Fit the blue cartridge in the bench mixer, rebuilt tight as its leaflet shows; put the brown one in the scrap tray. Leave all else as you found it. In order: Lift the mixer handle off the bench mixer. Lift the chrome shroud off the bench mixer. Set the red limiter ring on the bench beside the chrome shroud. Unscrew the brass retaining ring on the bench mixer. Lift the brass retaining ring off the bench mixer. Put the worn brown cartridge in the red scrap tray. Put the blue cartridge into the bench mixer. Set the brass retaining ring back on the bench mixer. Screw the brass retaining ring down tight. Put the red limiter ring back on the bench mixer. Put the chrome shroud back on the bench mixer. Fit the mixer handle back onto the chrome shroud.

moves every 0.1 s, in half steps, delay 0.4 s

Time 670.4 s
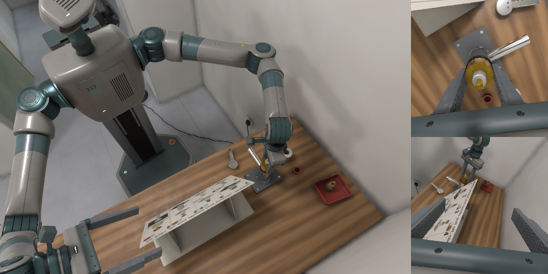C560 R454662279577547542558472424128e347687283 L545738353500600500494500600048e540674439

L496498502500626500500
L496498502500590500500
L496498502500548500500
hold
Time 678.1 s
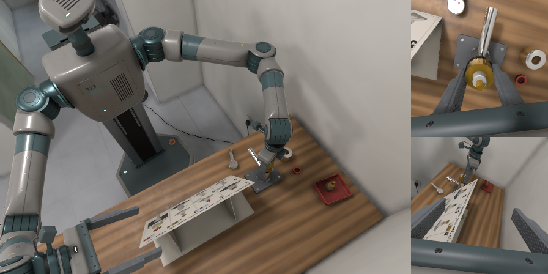C560 R453662279577547542558472424128e347687283 L545739353500600500572500569048e540674439

hold
hold
L496498502500498500511
hold
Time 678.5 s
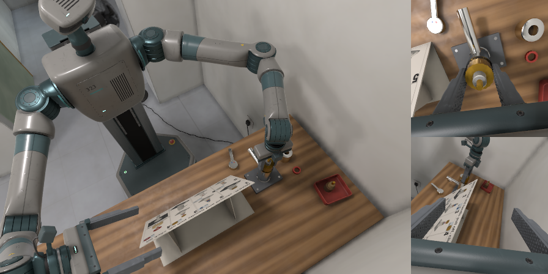C560 R453662279577547542558472424128e347687283 L545739353500600500594500534048e540673439

hold
hold
L500498500500478500500
L501498502500436500500
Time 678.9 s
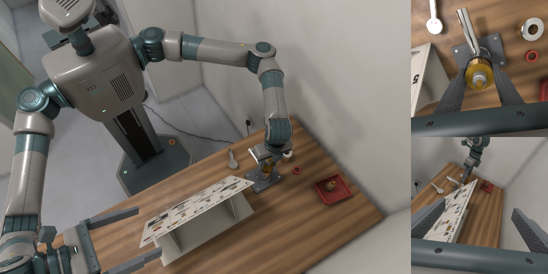C560 R453662279577547542558472424128e347687283 L545739353500600500594500533054e540673439

L499498503500398500500e499496494
L499498503499376498500
L498496501499370498500
L498498501500368500500
